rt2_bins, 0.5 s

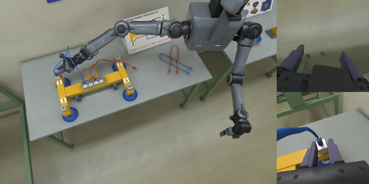R 184 -1064 180, 18 -85 -50, -98 -20 -2, 28. L 618 177 4, 0 0 -100, 0 -100 0, 94. Base. Camera 911 -497 1335, -43 1 -90, 1 100 1

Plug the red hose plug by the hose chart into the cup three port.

0 83 169 135 128 128 128 178 128 128 128 128 128 128 0 128 128 128
